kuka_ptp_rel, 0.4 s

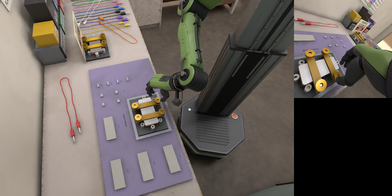R joints -15 35 103 -107 121, 265 -450 101, -1 -4 -100, -47 -88 4, 36, tips 15 21 124, 24 73 125, 6 72 125, -10 40 66. Torso joints 921. Base. Camera 647 -433 728, -50 -8 -86, -16 99 1

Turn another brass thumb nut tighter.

PTP_REL {A1 -1.45, A2 0.61, A3 1.15, A4 0.29, A5 0.98}
SET_base({forward 89.3, left -6.3, turn_left -8.22})
